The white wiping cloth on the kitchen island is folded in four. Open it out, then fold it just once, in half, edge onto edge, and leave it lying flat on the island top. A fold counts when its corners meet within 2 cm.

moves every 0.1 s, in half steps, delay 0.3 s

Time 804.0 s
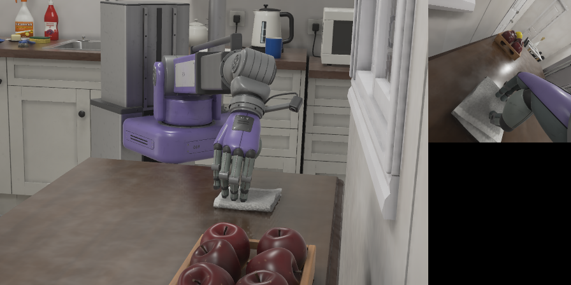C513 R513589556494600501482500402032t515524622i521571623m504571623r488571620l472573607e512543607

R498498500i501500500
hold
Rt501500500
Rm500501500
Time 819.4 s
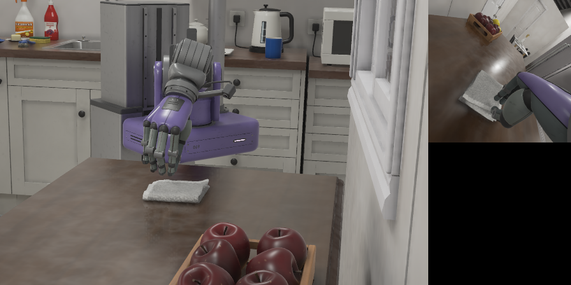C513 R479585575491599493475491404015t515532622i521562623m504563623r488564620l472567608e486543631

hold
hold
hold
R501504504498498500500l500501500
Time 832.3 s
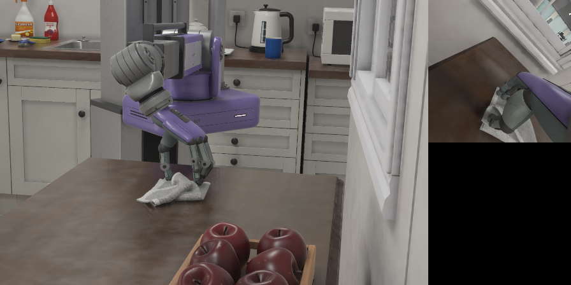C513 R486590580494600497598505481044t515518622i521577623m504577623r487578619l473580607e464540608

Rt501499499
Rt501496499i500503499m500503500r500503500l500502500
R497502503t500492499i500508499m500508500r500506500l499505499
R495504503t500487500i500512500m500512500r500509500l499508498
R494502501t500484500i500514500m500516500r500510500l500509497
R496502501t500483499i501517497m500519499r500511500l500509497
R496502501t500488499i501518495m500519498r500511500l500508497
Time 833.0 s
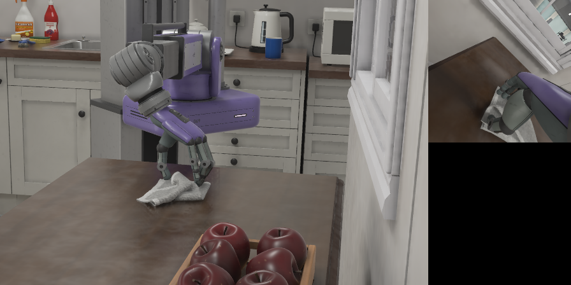C513 R485590580494600497598505481057t515511621i521583623m504583623r487584619l472585606e463540608

R495502503500500500500t500493500i501517494m500519497l500508496
R495502503500500498500t500497501i501512495m500515498r500507500l500506497
R494500501499500496500i500501500r500505500l500504498
R494500501499500496500i499493503m500502501r500504500
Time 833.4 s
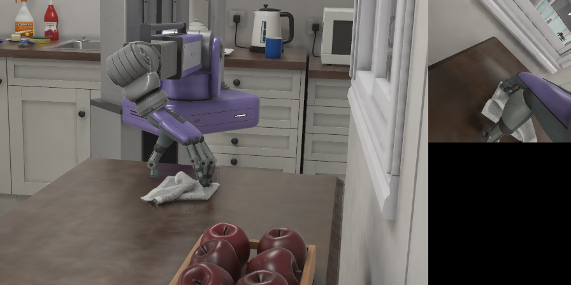C513 R484591581495600497598504481093t515494621i522607618m504608620r487598620l472597601e462540609

R492500502499500496500i499492503m500498501
R493500504499500496500m500491502
R492500502m500490502
R494500501m500490502
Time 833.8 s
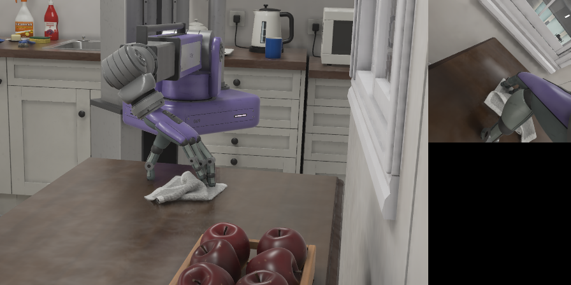C513 R483591581498600496598502481093t515493622i521603619m504613621r487603620l472600600e460541609

R494500501m500492501
R495500503m500493501
R495500503m500494501
R495500503
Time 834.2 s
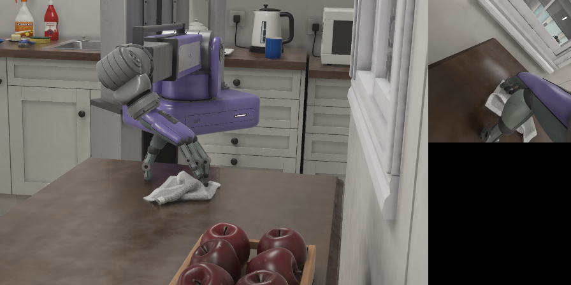C513 R482591581499600496598500481093t515493622i521601620m504604622r487603620l472600600e459542609

R492500502m500496501
R492500502
R494496501m500497501
R496488501
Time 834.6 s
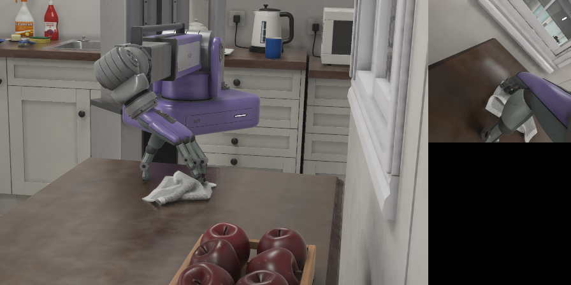C513 R480591581499600496598500481093t515493622i521601620m504601623r487603620l472600600e457542610

R497476503498506500500m500498501
R495464503494516501500m500501500
R495466503495520503500m500503499
R497480503m500503499
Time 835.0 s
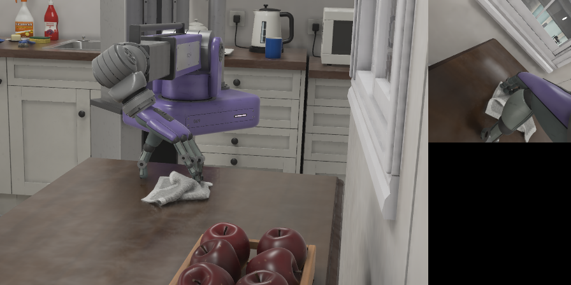C513 R480588581499600495598500478092t515493622i521601620m504599624r487603620l472600600e457540610

hold
Rm500501500
hold
Rt500503500i500501500m500498500r500499500l500499501
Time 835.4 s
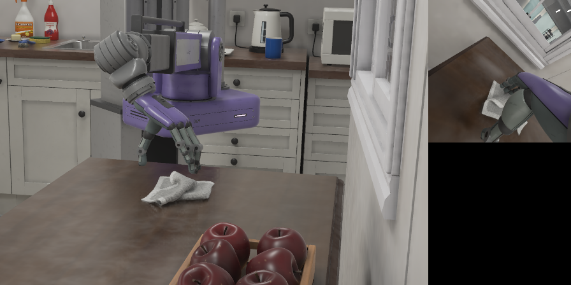C513 R479584581497600493596501471093t515493622i521601620m504602623r487603620l472600600e457536614

R499498494500504498500t500506500i500498501m500494500r500495500l500496502
R497496486500510498500t500509500i500494502m500491500r500492500l500494503
R496496480500514500500t500510500i500491502m500490500r500490500l500492503
R495494479498514500500t500511500i500490502m500490500r500490500l500492503
R495496477498516498500t500511500i500491502m500490500r500489500l500493503
R494496475498518498500t500508500i500491501m500489500r500489500
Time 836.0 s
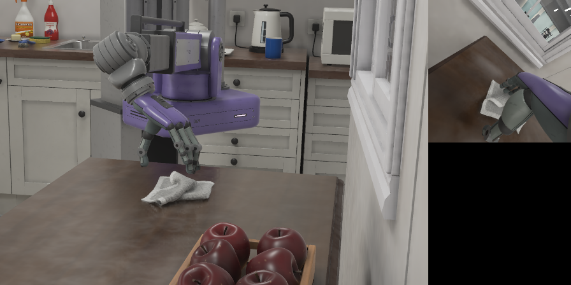C513 R478584579497600493594500466077t515502622i521596621m504593623r487594620l472593603e457536613

R494496471500520498500t500506500i500491500m500489500r500489500l500495502
R494496471500520500500t499505500i500490500m500489500r500489500l501493502
R491498469500520500500t499505500i500490500m500494500r500489500l501491502
R493498469498522498500t500506500i500489500m500495500r500495500l500490502
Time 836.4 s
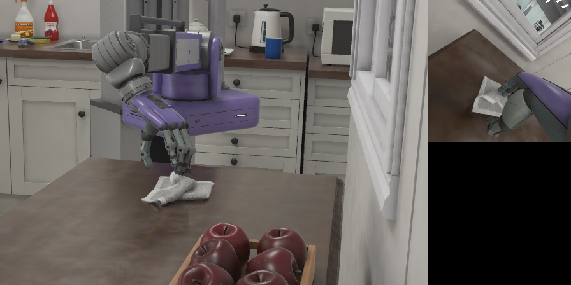C513 R477583574497600493590499456055t516513622i521585623m504581623r487582620l472586605e457536611

R493498467498522498500t500506500i500495500m500496500r500496500l500495501
R493500469498522498500t500507500i500496500l500495500
R493500469498520498500t500501499i500496499m500497499l500497500
R494500471498520498500t502516495i500488498m500494498
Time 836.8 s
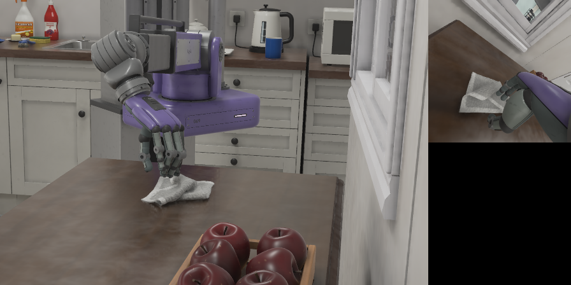C513 R476583567497600493581498441036t515520622i521571623m504571623r487571620l472575608e457536608

R494500471500520498500t500502500i500499500m500499500
R494502473500520500500t500505499i500501500m500499500
R494502475498518500500t501514496i500494499m500497499
R495502477498516500500t499497502i500503501m500502501
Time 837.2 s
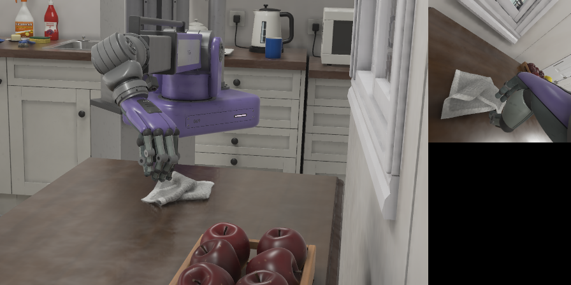C513 R474584561497600493573497431020t516530620i521564622m504566622r487569620l472572608e457536605

R494502481498512498500t499492503m500503501
R497502484500510498500
R498500490500506500500
Rt500499500
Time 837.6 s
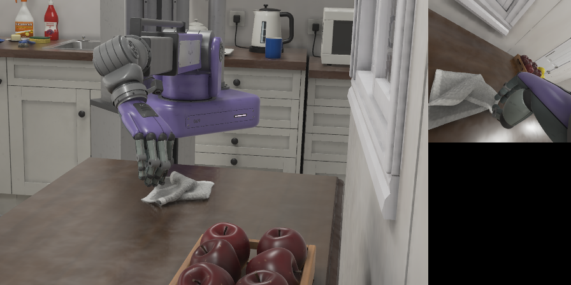C513 R473584555497600493564497423018t516533620i521565623m504567622r487569620l472572608e458537602

hold
hold
R498512502
R497524503498502500500
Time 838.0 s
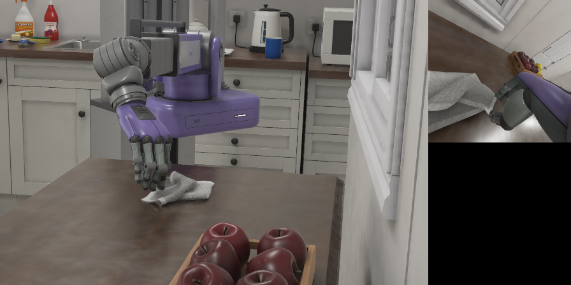C513 R473585553497600493561496421028t515526622i521569623m504569623r487569620l472572608e458537601

R497526503
R498518502
R500512502
R500506502
R500504502
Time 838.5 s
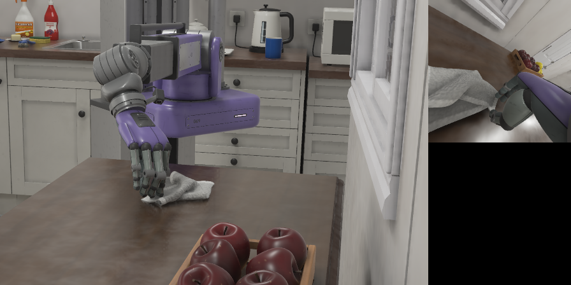C513 R472590554497600492560496420028t515526622i521569623m504569623r487569620l472572608e458541602

hold
hold
hold
hold
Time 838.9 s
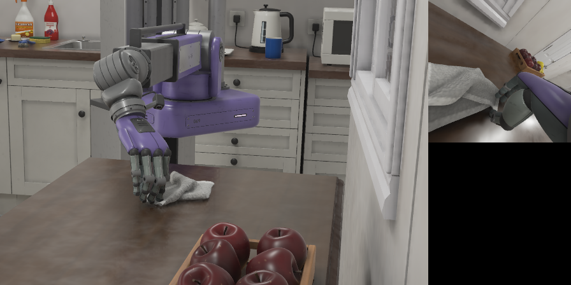C513 R472591554497600492560496420028t515526622i521569623m504569623r487569620l472572608e458542602

Ri500499499
Rt500499500
Rt500503500i500495500m500497500r500496500l500496500
Rt500505500i500498500m500495500r500494500l500493500
R500498500i500497500m500495500r500494500
Rt500505500i500495500m500495500r500494500l500494500
Rt500504500i500496500m500495500r500494500l500495500
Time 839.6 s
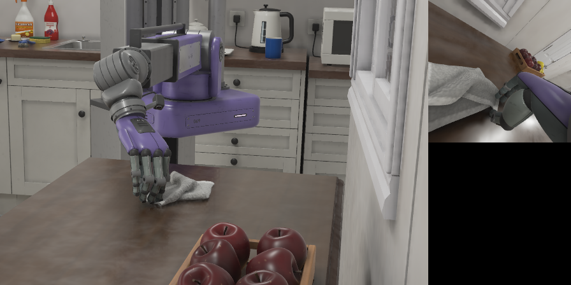C513 R472591554497600492560496420023t515529622i521566623m504566623r487566620l472568608e458542602

Rt500504500i500495499m500495500r500494500
Rt500504500i500495499m500495500r500494500l500496500
Rt500504500m500495500r500494500l500496500
Rt500505500i500499500m500495500r500494500l500495500
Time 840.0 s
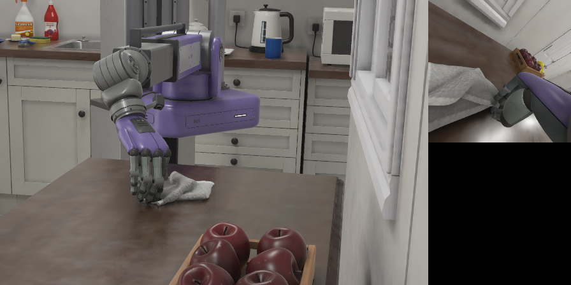C513 R472591554497600492560496420012t515534622i521562623m504560623r487558620l472561608e458542602

Rt500505500m500495500r500494499l501495499
Rt500505500i500499500m500494500r500495499l500495499
Rt500506499i500496499m500494499l500496499
Rt500506499m500495499r500499500l500496499
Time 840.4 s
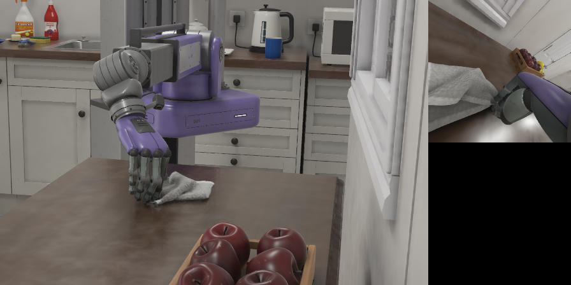C513 R472591554497600492560496420002t515539622i521559622m504553623r487549619l472555607e458542602

Rt500506499i500496499
Rt500503499i500498499
Rt500502499
Ri500499500
Ri500503501
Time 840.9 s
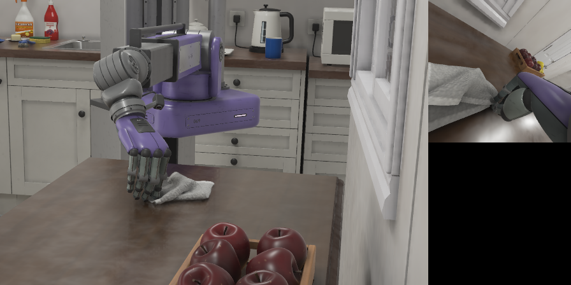C513 R472591554497600492560496420000t515541623i521557622m504550624r487548619l472550606e458542602

Ri500502501
Ri500499500
Ri500496499
Ri500496499
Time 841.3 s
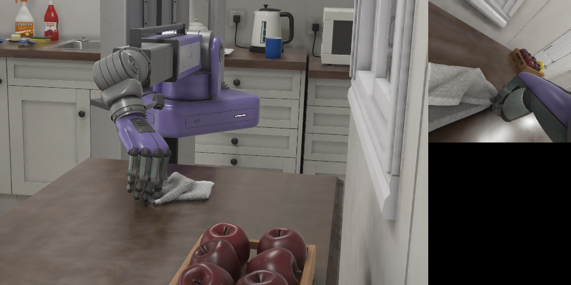C513 R472591554497600492560496420000t516541623i521557622m504549623r487548619l472550606e458542602

Ri500496499
hold
Ri500496499
Ri500496499
Ri500495499
hold
Ri500495499
Rt500507497i499497499m500498499
Rt503525487i499488495m501493496
Rt506540474i498479490m502489493
Rt508544467i498474487m502487492
R500496502t508541469m502489494
R500490502t508538470
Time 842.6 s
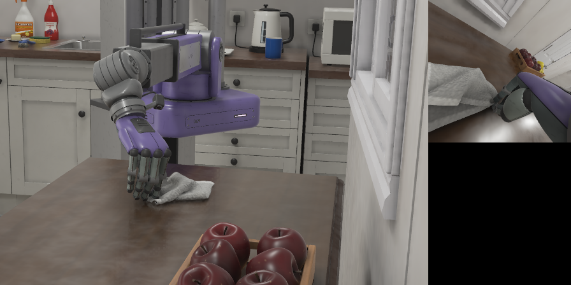C513 R472591554497600492560496420000t515543622i522556621m504546622r487548619l472550606e458542602

R502482500t508531475
R502478500m501494496
R502476500
R502476500
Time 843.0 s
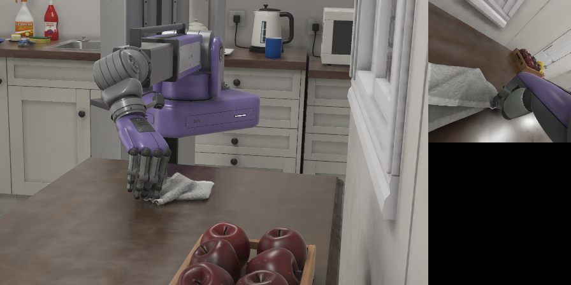C513 R472590554497600492560496420000t515553618i522557622m505541619r487548619l472550606e458541602

R502478500
R502480500m500497497r500504500l500504501
hold
Rt507529476i498474488
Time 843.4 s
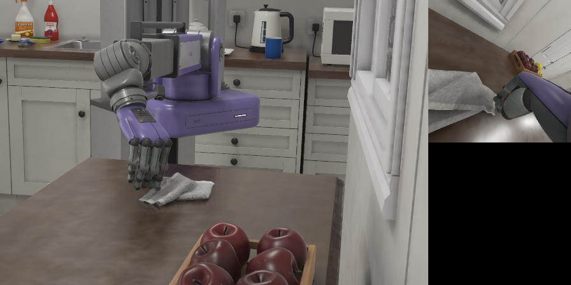C513 R473585553496600492560496420000t515553618i522557622m505541619r487548619l472550606e459537602

Rt505523483i499478491m499499499
Rt503516489i499483494m498502501
Rt502509492i501486495m498503502
R500498502502496500500t502502495i501492497m498507503r500503501l500503501
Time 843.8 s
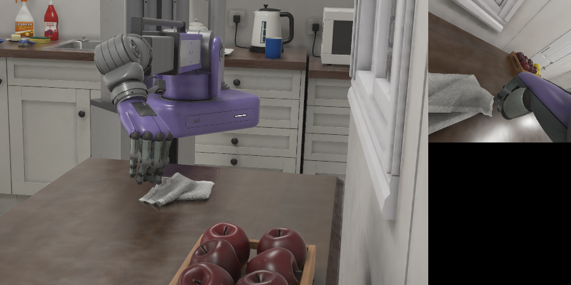C513 R473583553497600492560496420000t515553618i521558622m505542618r487552619l472554607e459536602

R500498502502492500500t499486501i499504501m497516505r500511501l498511501
R500500502502486500500t498472504i499516502m497525505r500516501l499516501
R500500502502484498500t498472504i500518502m498524504r500515500l501514500
R500500502502482498500t499482503i499512501m500515501r500508499
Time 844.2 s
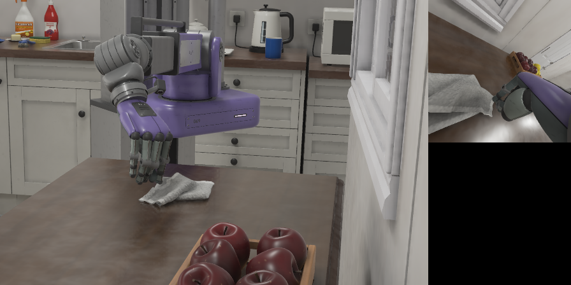C513 R473583553497600493562496422000t516549616i523557621m503546620r487556620l472558608e458536601

R500502502502480500500r500504499l501504500
R501504504502480500500t501498501i499500500m501502500
R499504504502480498500t501500501i499499500
R498504502503482497500m501500500l500501500
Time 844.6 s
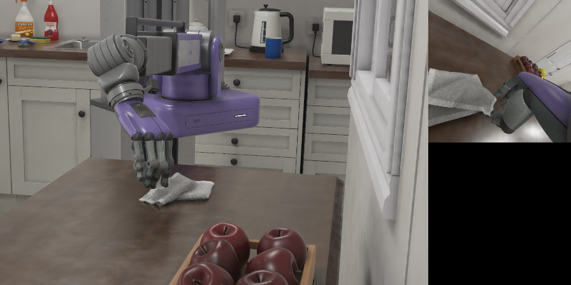C513 R473584553499600494571497429034t513523621i523573624m501570624r487570620l472572608e456536598

R498504502503482497500
R500506502502484498500t500501500i500499500m501500499
R500508502502488500500
R500506502502492500500t501502500i499499499
